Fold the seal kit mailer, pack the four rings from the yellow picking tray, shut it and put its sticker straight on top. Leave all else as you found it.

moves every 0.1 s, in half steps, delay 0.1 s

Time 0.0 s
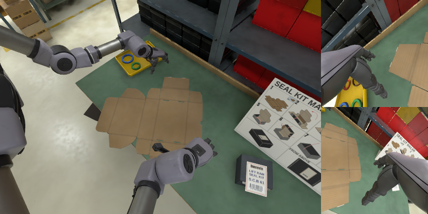C559 R515659297500600500573500569096t515488623i526605624m505606625r484606622l460602603e464579212 L485686431499600501428500431096t515512623i526395624m505394625r484394622l460398603e393620383

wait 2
L497500505502498500500
L493502513504494499500
L489506522509490498500
L485506530513486497500
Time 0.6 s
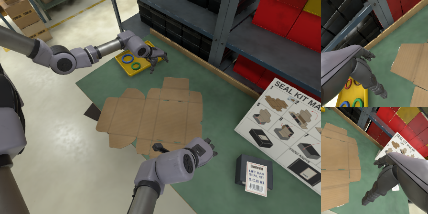C559 R515659297500600500572500569096t515488623i526605624m505606625r484606622l460602603e464579212 L484687434500600505431503428096t515512623i526395624m505394625r484394622l460398603e393620383

L482504535515484497500
L479504542517484496500
L475500550522482492500
L472496555527480489500
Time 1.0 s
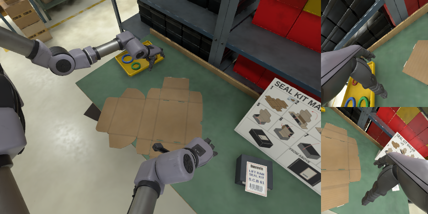C559 R515659297500600500572500569096t515488623i526605624m505606625r484606622l460602603e464579212 L479687444503598518441516421096t515512623i526395624m505394625r484394622l460398603e391622382

L471492559530480486500
L471488561530482484500
L469482561532486482500
L469474559535490479500
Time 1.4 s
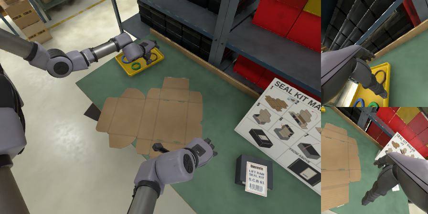C559 R515659297500600500572500569096t515488623i526605624m505606625r484606622l460602603e464579212 L473684458510591540455540420096t515512623i526395624m505394625r484394622l460398603e387624381

L473468551533496478500
L474466546531500478500
L475462542531506478500
L477462532529512480500
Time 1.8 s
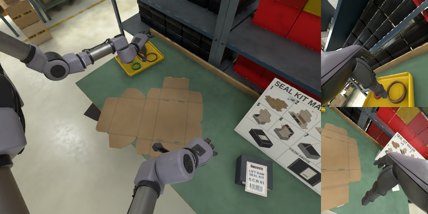C559 R515659297500600500572500569096t515488623i526605624m505606625r484606622l460602603e464579212 L468676469525576560464565433096t515512623i526395624m505394625r484394622l460398603e382626380

L480462524525516481500
L483468515520520484500
L482470508515522487500
L481476502510522492500
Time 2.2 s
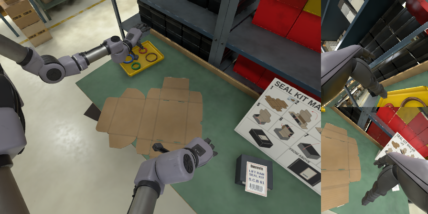C559 R515659297500600500572500569096t515488623i526605624m505606625r484606622l460602603e464579212 L465668473543562565464578449096t515512623i526395624m505394625r484394622l460398603e377629378

L482480498505524497500
L481488492500524500500e475508491
L479492491497520503500e480508490
L477498491494516507500e480506490
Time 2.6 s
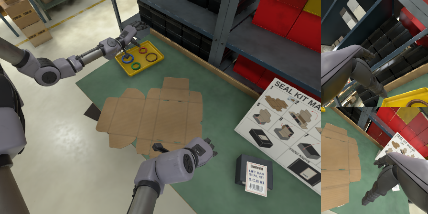C559 R515659297500600500572500569096t515488623i526605624m505606625r484606622l460602603e464579212 L461666471554562557456578456096t515512623i526395624m505394625r484394622l460398603e371631377

L475500495494512509500e479508491
L473502494492510510500
L473504494489506512500
L472504498491502512500
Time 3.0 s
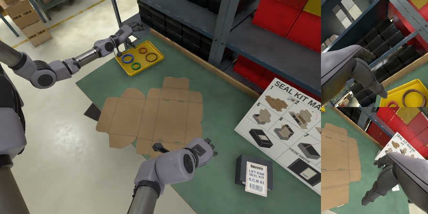C559 R515659297500600500572500569096t515488623i526605624m505606625r484606622l460602603e464579212 L455666470552570549446571455096t515512623i526395624m505394625r484394622l460398603e367632375

L473506500491500512500
L473504500494498511500
L475504501494496509500
L480502500494496507500
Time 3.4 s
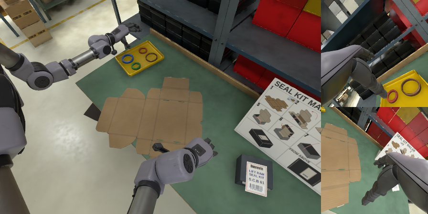C559 R515659297500600500572500569096t515488623i526605624m505606625r484606622l460602603e464579212 L449668470546577545441564451096t515512623i526395624m505394625r484394622l460398603e364633374

L483500503496496507500
L485500503497496505500
L489500502499496504500
L496500501500498502500
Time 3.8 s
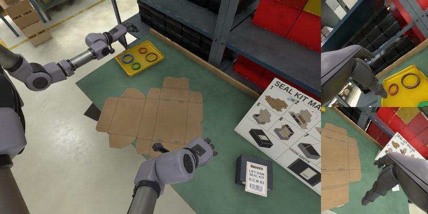C559 R515659297500600500572500569096t515488623i526605624m505606625r484606622l460602603e464579212 L445668470541579545440560448096t515512623i526395624m505394625r484394622l460398603e362633374

hold
L500500500
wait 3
L498496500502500498500
L498486500505500495500
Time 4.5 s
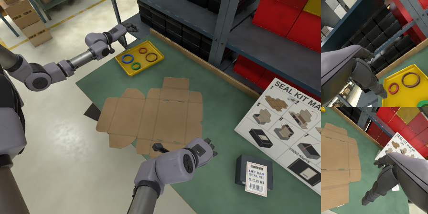C559 R515659297500600500572500569096t515488623i526605624m505606625r484606622l460602603e464579212 L445668470541579545440560448096t515512623i526395624m505394625r484394622l460398603e362633374

L496472499510500490500
L495456497517500485500
L497444487523504480500
L500436471523512476500
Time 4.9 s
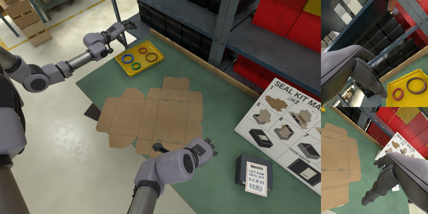C559 R515659297500600500572500569096t515488623i526605624m505606625r484606622l460602603e464579212 L445660470548571552445570454096t515512623i526395624m505394625r484394622l460398603e359634371

L507426450524520472500
L512428425524532472500
L518432396524544474500
L521448365519556479500
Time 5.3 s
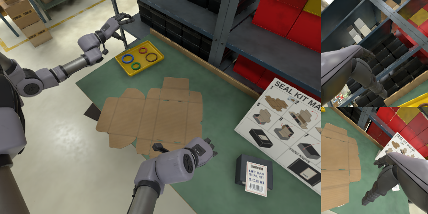C559 R515659297500600500572500569096t515488623i526605624m505606625r484606622l460602603e464579212 L447643456569550552454586478096t515512623i526395624m505394625r484394622l460398603e351634365

L515470342511568488500
L505496323502576500500
L491520312495580513500
L473544310489580524500
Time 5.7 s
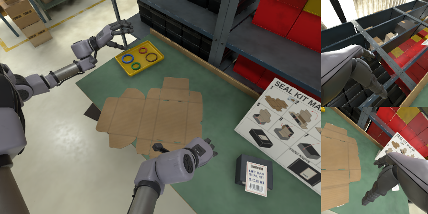C559 R515659297500600500572500569096t515488623i526605624m505606625r484606622l460602603e464579212 L450638425588543522455589503096t515512623i526395624m505394625r484394622l460398603e345634360

L455560321484576535500
L436570333480572545500
L424570357479562551500
L418564384481552551500
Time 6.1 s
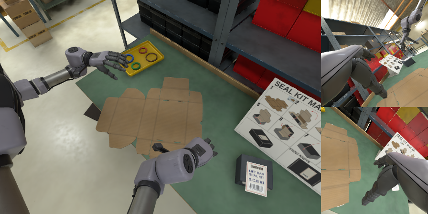C559 R515659297500600500572500569096t515488623i526605624m505606625r484606622l460602603e464579212 L438653379567566466439575525096t515512623i526395624m505394625r484394622l460398603e335632352

L420554407483542550500
L428544427486534544500
L443530451491524535500
L463518472493514523500
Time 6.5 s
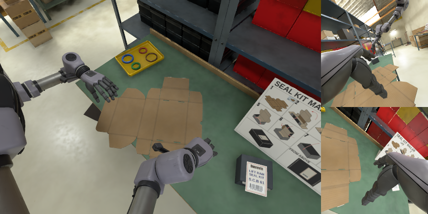C559 R515659297500600500572500569096t515488623i526605624m505606625r484606622l460602603e464579212 L421664360529578444425554538096t515512623i526395624m505394625r484394622l460398603e330631350

L481508486496508511500
hold
hold
hold
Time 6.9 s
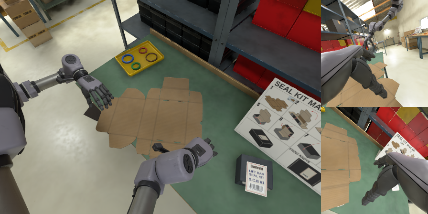C559 R515659297500600500572500569096t515488623i526605624m505606625r484606622l460602603e464579212 L417666357520578441423550540096t515512623i526395624m505394625r484394622l460398603e330631350

hold
R502500500
R508498502503500497500
R520492504504502493500
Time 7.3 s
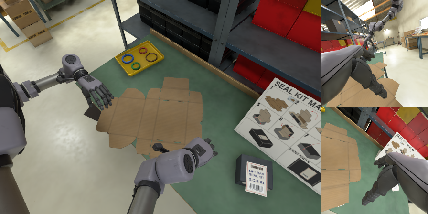C559 R516659297501600501572499569096t515488623i526605624m505606625r484606622l460602603e464579212 L417666357520578441423550540096t515512623i526395624m505394625r484394622l460398603e330631350

R533486507507504487500
R547482512510506482500
R556478514513506476500
R564472518514506472500
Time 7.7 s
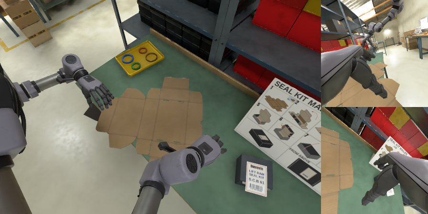C559 R526655300514599508574485565096t515488623i526605624m505606625r484606622l460602603e462584213 L417666357520578441423550540096t515512623i526395624m505394625r484394622l460398603e330631350

R568466519515504468500
R569464521517504467500
R566466524517504467500
R561470529515502466500
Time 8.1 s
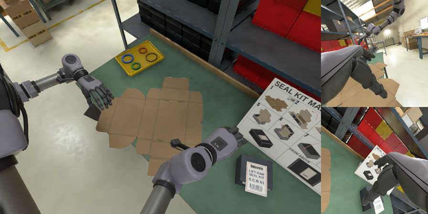C559 R542647305537591518569460560096t515488623i526605624m505606625r484606622l460602603e459595218 L417666357520578441423550540096t515512623i526395624m505394625r484394622l460398603e330631350

R556474536513500466500
R548482543511498468500
R541490556508496471500
R532502568507494477500
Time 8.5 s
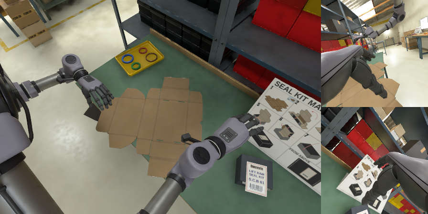C559 R553643314556578526557441557096t515488623i526605624m505606625r484606622l460602603e456610231 L417666357520578441423550540096t515512623i526395624m505394625r484394622l460398603e330631350

R526512581504492480500e503560591 L500500502500500502500
R517522594499488485500e509552592
R510532606496484491500e511546603 L502500500500500500500
R500536616495482497500e512536605
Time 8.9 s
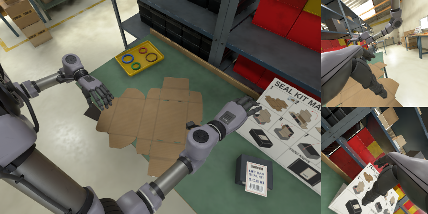C559 R558647335563572530545435561096t515488623i526605624m505606625r484606622l460602603e458623252 L417666357519579442423549540096t515512623i526395624m505394625r484394622l460398603e330631350

R490542625491482502500e514526607
R482544633489480506500
R475544638486478507500
R470540633486478509500
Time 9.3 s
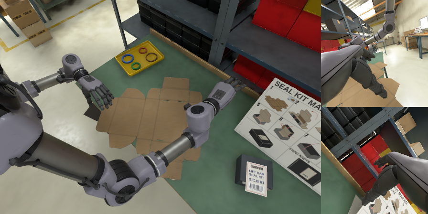C559 R555656360557575533538440571096t515488623i526605624m505606625r484606622l460602603e460627271 L417666357519579442423549540096t515512623i526395624m505394625r484394622l460398603e330631350

R462536629485478511500
R457530626483480513500
R453524617483480511500
R454518601483482511500
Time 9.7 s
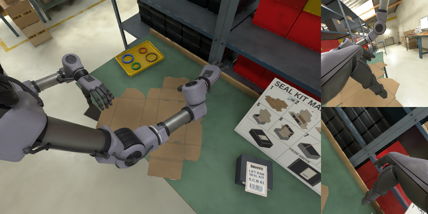C559 R544664392545584531529454584096t515488623i526605624m505606625r484606622l460602603e463624299 L417666357520579442423549540096t515512623i526395624m505394625r484394622l460398603e330631350

R455512586486484509500
R460506573486486507500
R462506561489486506500
R470502545491490504500
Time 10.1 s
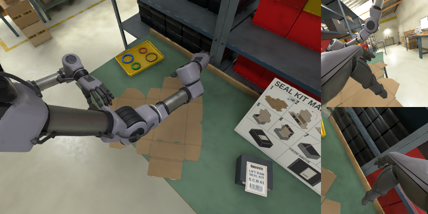C559 R535667409537589526521465591096t515488623i526605624m505606625r484606622l460602603e465620312 L417666357520579442423549540096t515512623i526395624m505394625r484394622l460398603e330631350

R477502532493492503500
R486500519495496503500
hold
hold
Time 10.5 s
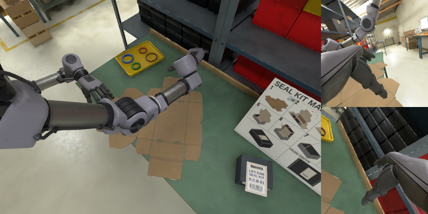C559 R531667413534591524519469593096t515488623i526605624m505606625r484606622l460602603e465618316 L417666357520579441423549540096t515512623i526395624m505394625r484394622l460398603e330631350

R500500500
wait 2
R500506500e500506500 L500506500e498506500
R500520500e500520500 L498518500e498518500
R500534500e500534500 L498534500e498534500
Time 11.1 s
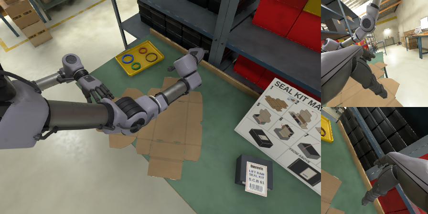C559 R531668413534591524519469593096t515488623i526605624m505606625r484606622l460602603e465620316 L417667357520579441423549540096t515512623i526395624m505394625r484394622l460398603e330633350

R500546500e500540500 L500546500e500542500
R500552500e500540502 L502550500e502542500
R500550500e500540502 L500548500e502542500
R500538500e500540500 L500540500e500540500
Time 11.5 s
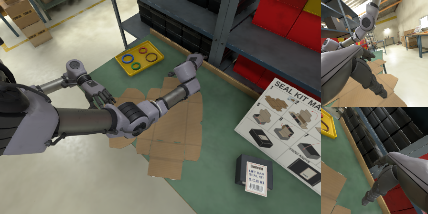C559 R531678413534591524519469593096t515488623i526605624m505606625r484606622l460602603e465628317 L417677357520579441423549540096t515512623i526395624m505394625r484394622l460398603e330642350

R500538500e500542500 L500540500e500540500
R500540500e500540500 L500540500e500540500
R500542500e500540500 L500540500e500540500
R500534500e500542498 L500534500e498540498
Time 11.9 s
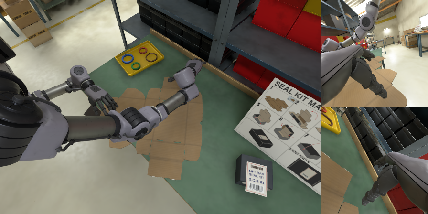C559 R531687413534591524519469593096t515488623i526605624m505606625r484606622l460602603e465637316 L417686357520579441423549540096t515512623i526395624m505394625r484394622l460398603e330651350

R500518500e499536496 L500520500e498532498
hold
L500500500
hold
